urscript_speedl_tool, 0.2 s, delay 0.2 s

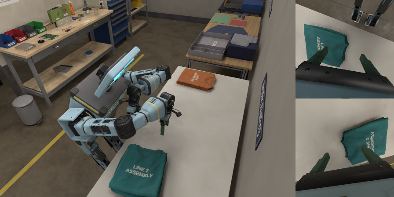R 73 967 863, -7 97 -22, -33 -23 -92, 100. L -130 966 934, -8 97 -24, 32 26 91, 100. Base. Camera 2013, -2 64 77, 100 3 0

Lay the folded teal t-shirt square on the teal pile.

speedl(in_tool([0.001, 0.012, -0.021, 0.09, -0.04, -0.01]), a=5) # right
rq_move(1) # right
speedl(in_tool([-0.004, -0.009, -0.023, -0.10, -0.02, 0.01]), a=5) # left
rq_move(0) # left
set_base([0.000, 0.000, 0.00])
